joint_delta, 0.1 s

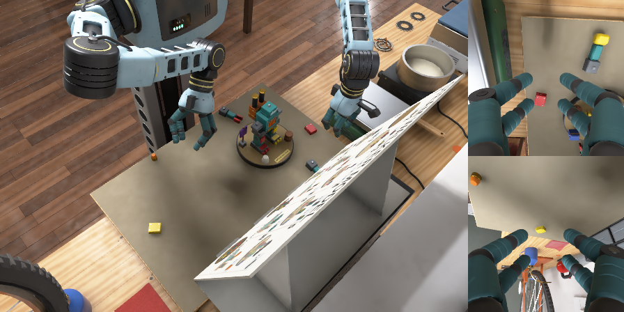R joints 113 32 -119 137 -98 100 -104, 349 -199 1032, 27 -53 -80, 91 42 3, 41, tips 18 -29 131, 19 29 131, -19 29 131, -19 -28 131. L joints 94 32 -104 77 -84 79 -44, 553 170 986, 0 0 -100, 3 -100 0, 31, tips 19 24 131, 19 -24 131, -19 -23 131, -19 23 131. Torso joints 766. Base. Camera 853 -526 1796, -42 40 -81, 67 74 2

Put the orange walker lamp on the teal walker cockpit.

R467562466504545504649499t500500500i500500500m500500500r500500500 L500500500500500500500499t500500500i500500500m500500500r500500500 B500500500
